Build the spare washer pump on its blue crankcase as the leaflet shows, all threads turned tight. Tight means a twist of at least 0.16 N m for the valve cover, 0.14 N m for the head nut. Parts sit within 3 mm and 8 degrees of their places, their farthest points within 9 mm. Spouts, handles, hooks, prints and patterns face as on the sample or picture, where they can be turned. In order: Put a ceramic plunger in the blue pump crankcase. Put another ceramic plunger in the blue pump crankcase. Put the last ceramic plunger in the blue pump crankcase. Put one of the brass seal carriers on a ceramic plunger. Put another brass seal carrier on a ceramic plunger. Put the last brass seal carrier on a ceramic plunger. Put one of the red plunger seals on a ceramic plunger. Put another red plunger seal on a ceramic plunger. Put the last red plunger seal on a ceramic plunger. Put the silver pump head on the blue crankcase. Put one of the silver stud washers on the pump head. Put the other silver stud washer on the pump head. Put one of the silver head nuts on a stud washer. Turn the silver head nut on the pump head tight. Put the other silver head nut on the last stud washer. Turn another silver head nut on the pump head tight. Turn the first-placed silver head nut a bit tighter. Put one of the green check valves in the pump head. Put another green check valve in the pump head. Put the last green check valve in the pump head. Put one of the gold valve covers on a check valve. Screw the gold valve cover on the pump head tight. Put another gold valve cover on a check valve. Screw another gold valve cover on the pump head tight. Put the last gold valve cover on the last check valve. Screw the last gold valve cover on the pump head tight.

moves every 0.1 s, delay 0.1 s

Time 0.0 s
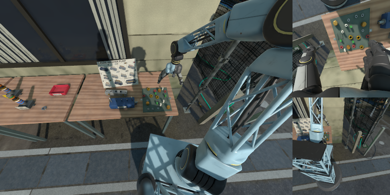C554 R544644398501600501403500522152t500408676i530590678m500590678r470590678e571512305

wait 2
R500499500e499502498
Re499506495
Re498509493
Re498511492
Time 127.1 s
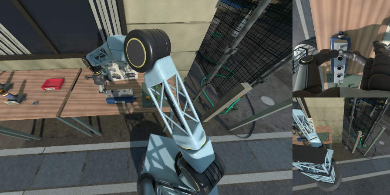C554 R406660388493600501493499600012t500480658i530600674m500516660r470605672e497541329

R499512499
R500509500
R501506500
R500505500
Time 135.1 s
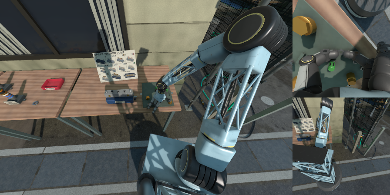C554 R526697377499600500428500431011t500481657i530610669m500515660r470610668e578534336

R499492500
R492482502500498499500i500497502
R480472505500496499500i500495503m500495498
R468466507500491500500
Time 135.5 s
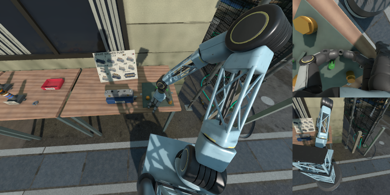C554 R524693378500600500429500429011t500481658i530607671m500515660r470605672e577531333

R460465507500485500500i500498501
R457466509500481500500i500498500
R454467509500479500500
R453469510500478501500i500497501
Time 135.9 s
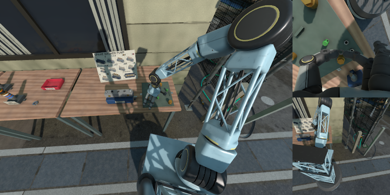C554 R508679381501600500446500416011t500481658i530602673m500515660r470605672e574529332

R453470510500478501500
R451472510500479500500
R450473510500479500500e486512516
R449475510500478500500
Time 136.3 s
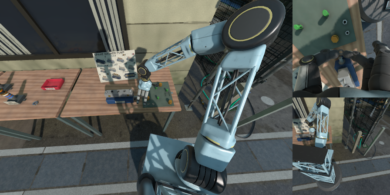C554 R486665385501600500477500403011t500481658i530600674m500515660r470605672e569532336

R450476510500478501500
R450480510500481501500
R452486509500486500500
R462494508500492500500
